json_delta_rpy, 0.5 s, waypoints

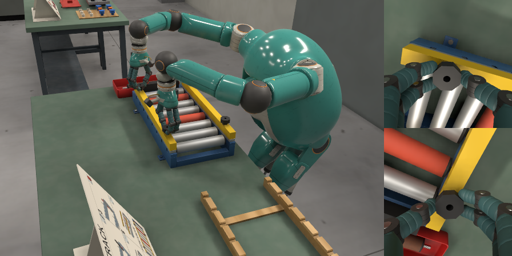R 558 -214 123, 0 0 -100, 89 46 0, 24, tips 0 -20 145, 12 21 146, -12 21 146. L 564 146 123, -1 0 -100, 23 -97 0, 24, tips 0 21 145, 12 -21 146, -12 -20 146. Base. Camera 926 1214 796, -34 -79 -51, -93 37 3

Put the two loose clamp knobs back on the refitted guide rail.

{"right": {"position": {"x": 1.5, "y": 2.2, "z": -1.0}, "rotation": {"roll": 0.0, "pitch": -0.1, "yaw": -62.2}, "grip": 0.08, "thumb": {"thumb_x": 0.0, "thumb_y": 30.1, "thumb_z": -15.6}, "index": {"index_x": 0.0, "index_y": -23.5, "index_z": -9.6}, "middle": {"middle_x": 0.0, "middle_y": -23.6, "middle_z": -8.9}}, "left": {"position": {"x": -0.6, "y": 1.4, "z": -2.1}, "rotation": {"roll": -0.4, "pitch": 0.0, "yaw": -62.6}, "grip": 0.08, "thumb": {"thumb_x": 0.0, "thumb_y": -29.2, "thumb_z": -14.0}, "index": {"index_x": 0.0, "index_y": 23.3, "index_z": -8.8}, "middle": {"middle_x": 0.0, "middle_y": 22.5, "middle_z": -8.8}}, "base": {"forward": -0.7, "left": 0.8, "turn_left": 0.0}}
